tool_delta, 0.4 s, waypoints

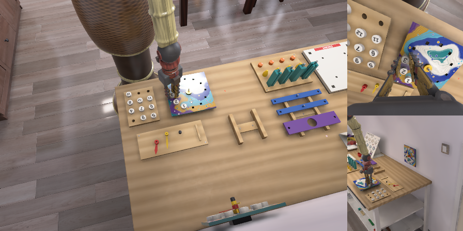R -30 835 533, 0 100 0, 79 0 61, 23. Base. Camera 884, -2 89 45, 100 3 0

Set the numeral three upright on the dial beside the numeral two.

R500500500500500500515 B500500500
